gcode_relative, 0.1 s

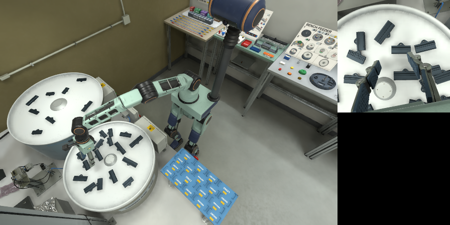R 769 -132 84, 32 2 -95, 8 -100 0, 70. Base. Camera 657 446 1011, -40 -41 -82, -70 72 -3

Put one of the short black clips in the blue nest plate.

G91 G1 X-10.7 Y-21.7 Z1.4 A0.2 B-1.0 C0.8 S70.1
